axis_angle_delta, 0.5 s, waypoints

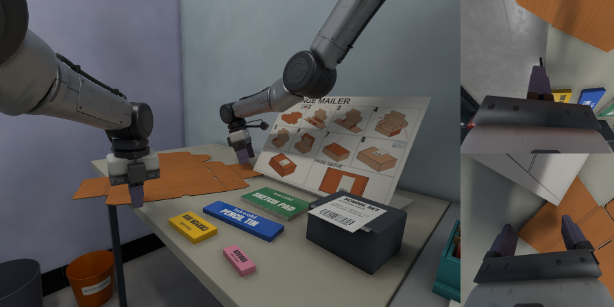R 484 -261 44, -30 -14 -94, -50 86 3, 80. L 401 185 41, 4 -2 -100, -23 -97 1, 0. Base. Camera -85 368 260, 70 -67 -23, -69 -72 1

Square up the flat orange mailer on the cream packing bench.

right position: 0.0 0.0 0.0
left position: 0.0 6.2 -4.6; rotation: 0.16 0.29 0.94 7.2
